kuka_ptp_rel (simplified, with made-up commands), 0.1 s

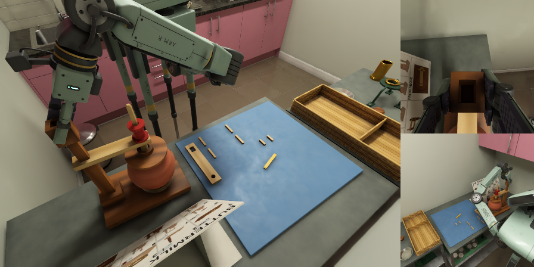R joints 9 108 56 81 72 90 3, 496 -511 338, -14 -55 -82, -97 26 -1, 35. Torso joints 618. Base. Camera 910 -485 622, -52 44 -73, 67 74 -4

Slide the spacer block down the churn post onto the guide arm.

PTP_REL {A1 -0.78, A2 -1.20, A3 0.61, A4 1.90, A5 0.54, A6 -1.03, A7 -0.34}
GRIP(0.0)
